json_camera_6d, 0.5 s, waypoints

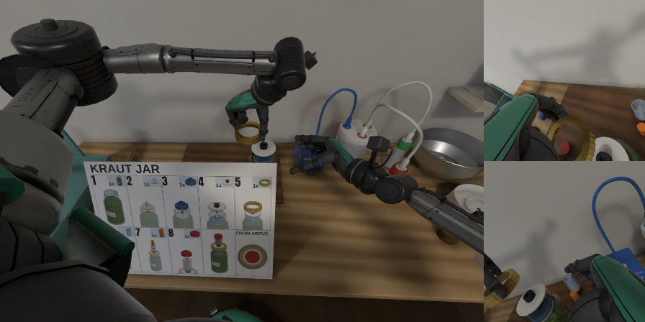R 145 -19 539, -87 8 48, 29 -72 63, 96, tips 15 -12 123, 21 106 124, 4 106 125, -13 107 122, -28 104 102. L 20 -83 538, 4 69 72, 72 48 -50, 68, tips 15 -5 124, 24 -88 125, 6 -89 125, -10 -43 56, -22 -42 51. Base. Head 30 42. Camera 577, -3 -69 -72
{"right": {"position": [0.145, -0.019, 0.539], "rotation": [-0.397, -0.691, -0.604, 0.288, -0.719, 0.633], "gripper": 0.096, "thumb": [0.015, -0.012, 0.123], "index": [0.021, 0.106, 0.124], "middle": [0.004, 0.106, 0.125], "ring": [-0.013, 0.107, 0.122], "little": [-0.028, 0.104, 0.102]}, "left": {"position": [0.020, -0.083, 0.538], "rotation": [0.692, -0.540, 0.480, 0.721, 0.484, -0.496], "gripper": 0.068, "thumb": [0.015, -0.005, 0.124], "index": [0.024, -0.088, 0.125], "middle": [0.006, -0.089, 0.125], "ring": [-0.010, -0.043, 0.056], "little": [-0.022, -0.042, 0.051]}, "base": [0.000, 0.000, 0.000], "head": [0.519, 0.741]}

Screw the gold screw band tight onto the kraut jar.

{"right": {"position": [0.123, 0.018, 0.599], "rotation": [-0.286, -0.723, -0.629, 0.340, -0.690, 0.639], "gripper": 0.096, "thumb": [0.015, -0.012, 0.123], "index": [0.021, 0.106, 0.124], "middle": [0.004, 0.106, 0.125], "ring": [-0.013, 0.107, 0.122], "little": [-0.028, 0.104, 0.102]}, "left": {"position": [0.059, -0.065, 0.541], "rotation": [0.493, -0.637, 0.592, 0.869, 0.337, -0.362], "gripper": 0.054, "thumb": [0.017, -0.038, 0.120], "index": [0.023, -0.071, 0.124], "middle": [0.006, -0.072, 0.122], "ring": [-0.010, -0.044, 0.056], "little": [-0.022, -0.042, 0.051]}, "base": [0.000, 0.000, -0.001], "head": [0.519, 0.740]}
